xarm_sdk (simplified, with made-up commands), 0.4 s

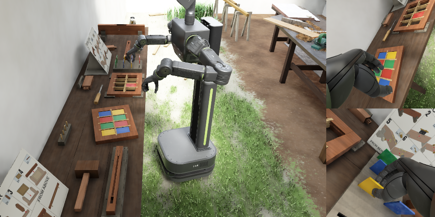R 355 -476 79, -1 0 -100, 97 -26 -1, 15, tips 13 26 104, 18 54 105, 3 54 105, -10 53 102, -24 54 91. L 397 357 268, 0 0 -100, -70 72 0, 39, tips 13 -14 105, 17 -65 106, 3 -65 105, -11 -66 102, -23 -68 92. Base. Camera 747 1710 1076, -25 -79 -55, -96 28 2
right.set_servo_cartesian([355.5, -475.8, 79.4, -179.7, 0.1, 75.0])
right.set_gripper_position(155)
right.move_thumb(12.7, 26.5, 104.3)
right.move_index(17.7, 53.8, 105.1)
right.move_middle(3.5, 53.8, 105.1)
right.move_ring(-10.1, 52.7, 101.9)
right.move_little(-23.6, 53.9, 91.4)
left.set_servo_cartesian([397.2, 356.7, 267.7, -179.8, -0.1, -135.8])
left.set_gripper_position(414)
left.move_thumb(12.9, -13.6, 104.8)
left.move_index(17.4, -65.5, 105.7)
left.move_middle(3.4, -65.4, 105.5)
left.move_ring(-10.5, -65.8, 102.0)
left.move_little(-22.7, -67.8, 92.1)
base.move(0.0, 0.0, 0.0)

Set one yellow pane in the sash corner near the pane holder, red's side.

right.set_servo_cartesian([355.8, -475.6, 76.2, -179.8, 0.1, 75.0])
right.set_gripper_position(92)
right.move_thumb(12.8, 28.2, 104.7)
right.move_index(17.7, 50.1, 105.1)
right.move_middle(3.5, 50.7, 105.1)
right.move_ring(-10.1, 50.7, 101.9)
right.move_little(-23.6, 51.9, 91.4)
left.set_servo_cartesian([397.2, 356.8, 267.7, -179.8, -0.1, -135.8])
left.set_gripper_position(415)
left.move_thumb(13.0, -13.5, 104.8)
left.move_middle(3.5, -65.2, 105.4)
left.move_ring(-10.5, -65.7, 102.0)
left.move_little(-22.6, -68.0, 92.1)
